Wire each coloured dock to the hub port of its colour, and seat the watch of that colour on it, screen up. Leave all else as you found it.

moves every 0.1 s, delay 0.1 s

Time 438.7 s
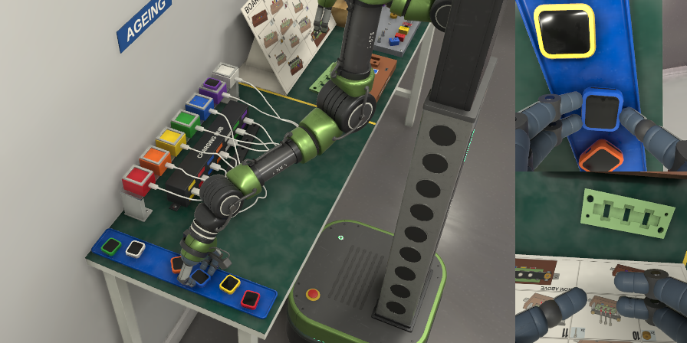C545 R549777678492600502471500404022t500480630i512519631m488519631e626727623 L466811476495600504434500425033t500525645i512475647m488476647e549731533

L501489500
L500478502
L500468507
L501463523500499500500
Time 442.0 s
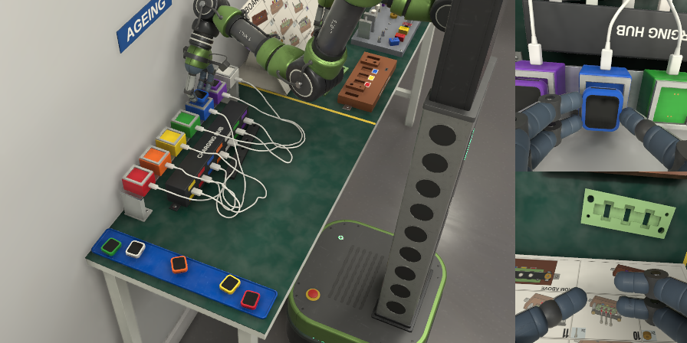C545 R549778679492600502471500404022t500480630i512519631m488519631e626727623 L460777601495600502455500411033t500525645i512475647m488476646e533727555

L498507498499499499500
L499507499
L500506499
Lt500495499m500504500
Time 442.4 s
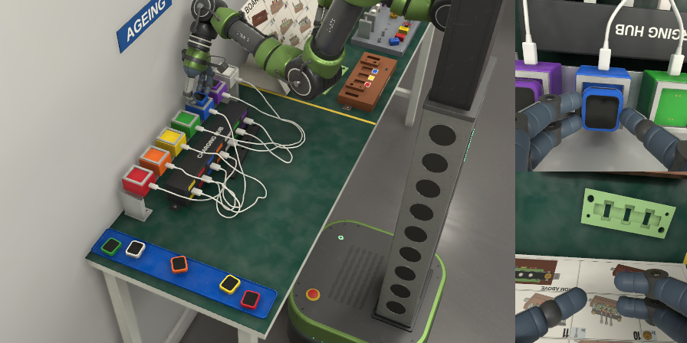C545 R549778679492600502471500404022t500480630i512519631m488519631e626727622 L460780601496600501456499410033t500525645i512475647m488476646e532727556

L501502499t500498500i500501500m500501500
Lt500501500i500499500m500499500
Lt500502500i500497500m500498500
Lt500503499i500496500m500496499
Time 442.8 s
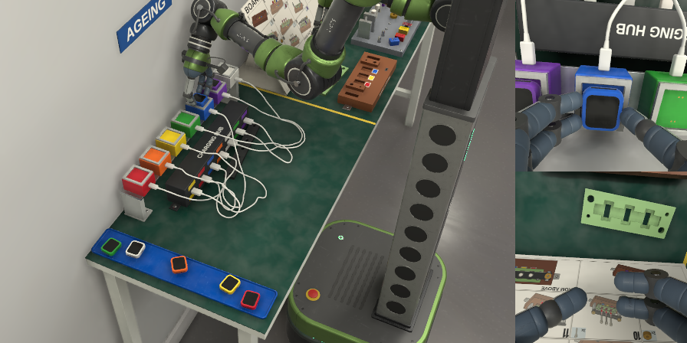C545 R549778679492600502471500404022t500480630i512519631m488519631e626726622 L460780601496600501456499410034t500527646i512475647m488475647e532727556

Lt500504500i500494501m500495500
Lt500505500i500493501m500495500
hold
Lt500502500i500498500
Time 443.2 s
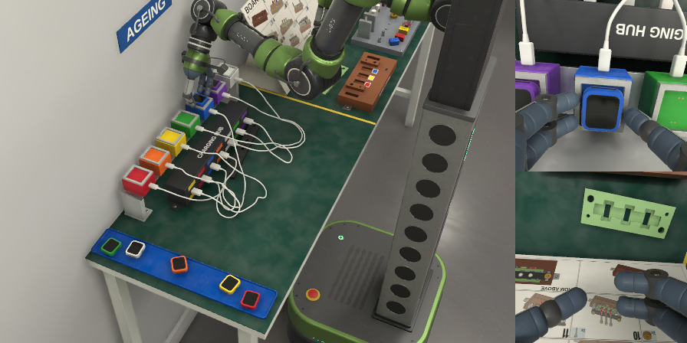C545 R549778679492600502471500404022t500480630i512519631m488519631e626727623 L460781601496600501456499410044t500531646i512470647m488470647e532727556

hold
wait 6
L508488495
L516478490500498501500
L526476477505488506500
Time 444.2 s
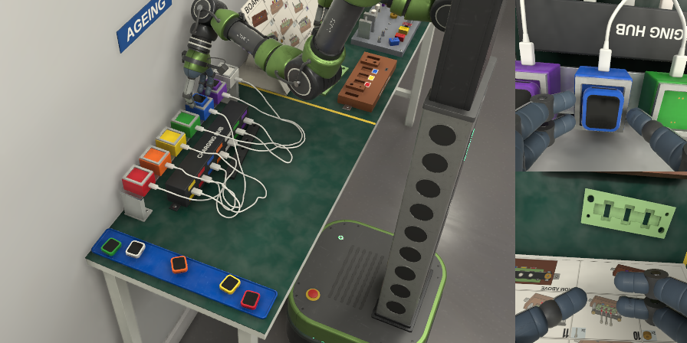C545 R549778679492600502471500404022t500480630i512519631m488519631e626727622 L461778600495600501456499410046t500532646i512469647m488469647e533727554

L532483465510477511500
L526493454514466513500
L514500449516461513500
L502504450517459511500
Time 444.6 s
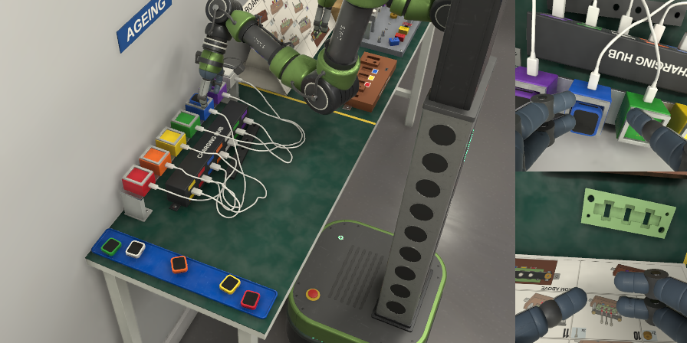C545 R549778679492600502471500404022t500480630i512519631m488519631e626726622 L469774589482598510481506402046t500532646i512469647m488469647e546731541

L497506454517458510500
L495505459517457508500
L496505463517457506500
L497504466517457505500
